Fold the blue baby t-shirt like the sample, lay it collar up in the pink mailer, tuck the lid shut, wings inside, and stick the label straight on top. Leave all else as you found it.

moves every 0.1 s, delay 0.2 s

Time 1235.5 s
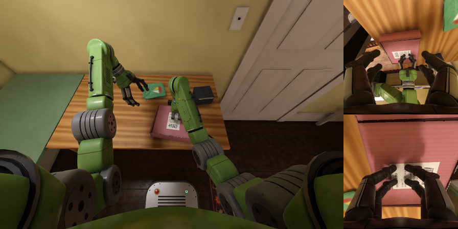C558 R508667353500600501482501402017t518483647i518516646m482516647r482484647e533625283 L458631360544588484535500594090t518553647i518447647m482447646r482553647e442589295 E500557

R500493499t500501499r500500499
R500493499
R500495499
Rt500501500
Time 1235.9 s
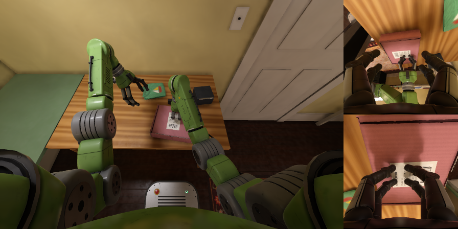C558 R508665353500600500482500402017t518483647i518516646m482516647r482484647e533624283 L458631360544588484535500594090t518553647i518447647m482447646r482553647e442589294 E500557

hold
R501499499
hold
R501498499t500497500i500503500m500503500r500497500
R503494498502500500500t500491500i500509500m500509500r500492500
R506489497504500500500t500486500i500514500m500514500r500486500
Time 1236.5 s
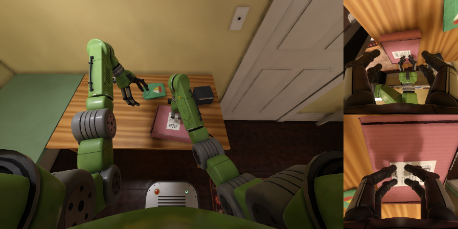C558 R508665353500600500482500402017t518484647i518516646m482516647r482483646e533624283 L458631360544588484535500594090t518553647i518447647m482447646r482553647e442589294 E500557

R510484496506500499500t500483500i500517500m500517500r500483500
R512480495507500498500t500482500i500519500m500519500r500481500
R513480493507500498500t500482500i500519500m500519500r500481500
R514481493508500499500t500482500i500519500m500519500r500481500
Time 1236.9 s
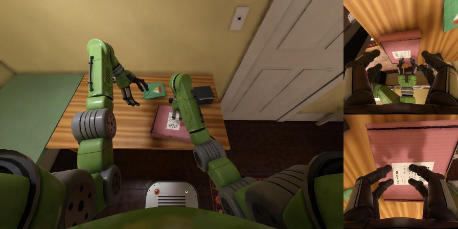C558 R511659352501600507483508402047t518468647i518531647m482531647r482469647e535624279 L458631360544588484535500594090t518553647i518447647m482447646r482553647e442589294 E500557

R515482493508500499500i500514500m500514500r500486500
R516484493507500498500
R516486493506500498500
R516486492506500499500
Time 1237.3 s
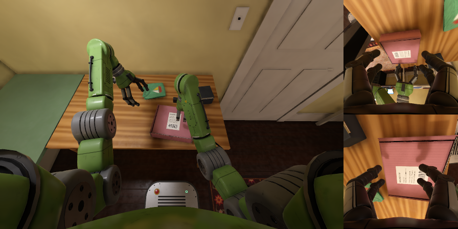C558 R518650350503598521483521404088t518448647i518552647m482552647r482448647e538625272 L458631360544588484535500594090t518553647i518447647m482447646r482553647e442589295 E500557

R517486492506500499500
R518487491506500499500
R518488490506500498500
R519489490506500498500
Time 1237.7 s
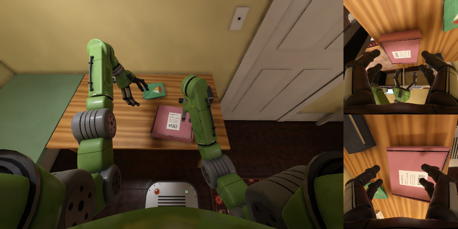C558 R525644347504595530483530406090t518447647i518553647m482553647r482447647e541626265 L458631360544588484535500594090t518553647i518447647m482447646r482553647e442589295 E500557

R520489490506501499500
R520489489506501499500
R520490488506500499500
R521492488506500498500
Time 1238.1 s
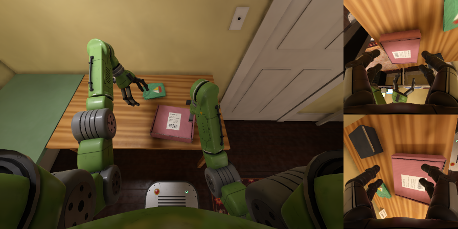C558 R532640343506592538483538409090t518447647i518553647m482553647r482447647e544628258 L458631360544588484535500594090t518553647i518447647m482447646r482553647e441589295 E500557

R521493487505500498500
R521493487505500499500
R518495489505500499500
R513497492503500499500
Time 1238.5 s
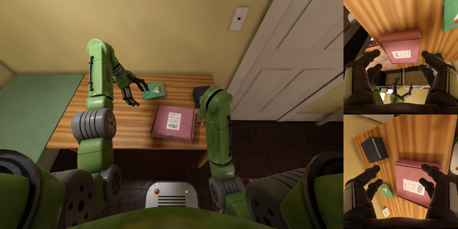C558 R541636338508589546484547413090t518447647i518553647m482553647r482447647e547631250 L458631360544588484535500594090t518553647i518447647m482447646r482553647e441589295 E500557

R507498496
R502500498
hold
R500500499501501500500
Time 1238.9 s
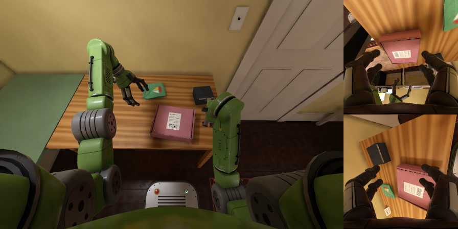C558 R546635336508587549485550415090t518447647i518553647m482553647r482447647e547631247 L458631360544588484535500594090t518553647i518447647m482447646r482553647e441589295 E500557

hold
R500499499500500500500
hold
hold
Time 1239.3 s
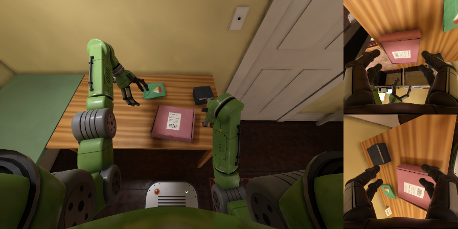C558 R546635336509586550484550415090t518447647i518553647m482553647r482447647e547632247 L458631360544588484535500594090t518553647i518447647m482447646r482553647e441589295 E500557

hold
hold
hold
hold
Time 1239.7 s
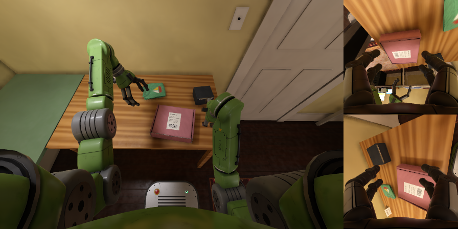C558 R546635336509586550484550415090t518447647i518553647m482553647r482447647e547632247 L458631360544588484535500594090t518553647i518447647m482447646r482553647e441589295 E500557

hold
hold
hold
hold
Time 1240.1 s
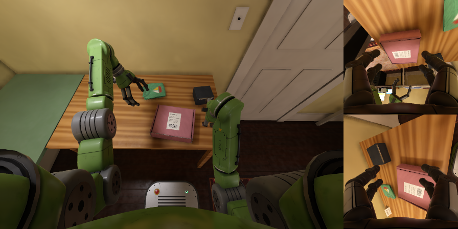C558 R546635336509586550484550415090t518447647i518553647m482553647r482447647e547632247 L458631360544588484535500594090t518553647i518447647m482447646r482553647e441589295 E500557

done
